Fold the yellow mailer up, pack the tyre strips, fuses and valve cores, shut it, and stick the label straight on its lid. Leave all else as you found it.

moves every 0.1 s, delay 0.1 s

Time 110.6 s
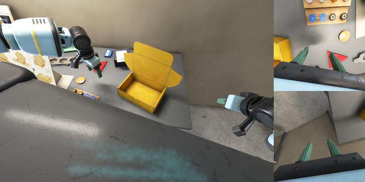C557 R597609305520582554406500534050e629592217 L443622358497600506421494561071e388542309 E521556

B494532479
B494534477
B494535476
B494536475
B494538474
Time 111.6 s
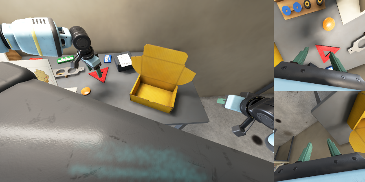C557 R597609305520582554406500534050e630592218 L443622358497600506421494561071e388542309 E521556

B493539474
B493538474
B494537475
B494535476
B494534477
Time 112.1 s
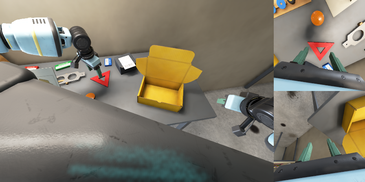C557 R597609305520582554406500534050e630592218 L443622358497600506421494561071e388542309 E521556

B495532478
B495530479
B495528481
B495526482
B496524484
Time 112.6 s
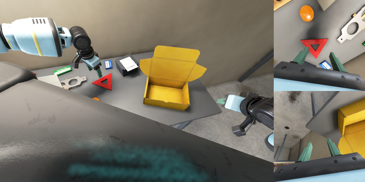C557 R597609304520582554406500534050e629592217 L443622358497600506421494561071e388542309 E521556

B496521486
B497518488
B497515489
B498512491
B498509494
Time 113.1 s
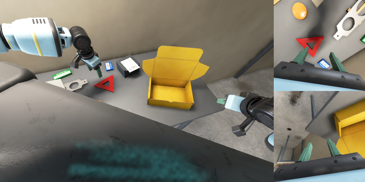C557 R597609304520582554406500534050e629592217 L443622358497600506421494561071e388542310 E521556

B499506497
hold
hold
hold
hold
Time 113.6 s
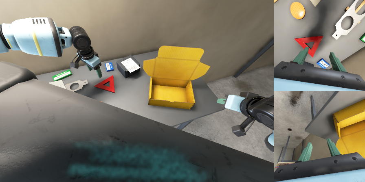C557 R597609304520582554406500534050e628592216 L443622358497600506421494561071e387542310 E521556

hold
L474500506500503500500
L449499511500505500503
L438499513500506501500
L438499513500507501500
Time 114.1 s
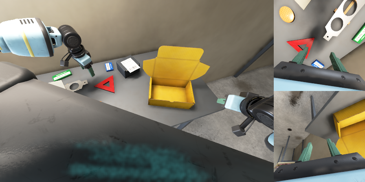C557 R597609305520582554406500534050e628592217 L429622361497600506424494565074e382543305 E521556

L439498513501507501500
L440498513501506501503
L440499513500506501500
L439499513500507501500e494499492
L441500513500507501500e497498495
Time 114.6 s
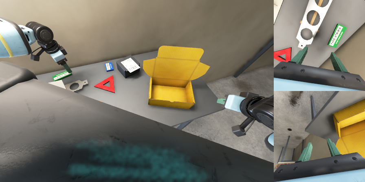C557 R597609305520582554406500534050e628592217 L396621368497600506433493574077e374545295 E521556

L446503513501506501500e501501502
L464515508
L484525504500502500500
L495523502
L498512501
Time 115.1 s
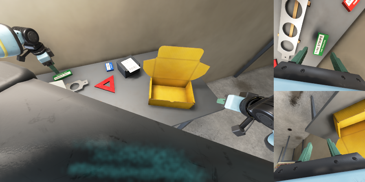C557 R598609305520582554406500534050e628592217 L376627373498600507438493578077e375546296 E521556

L499505500501500501500
hold
hold
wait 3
L500499500
L501498500
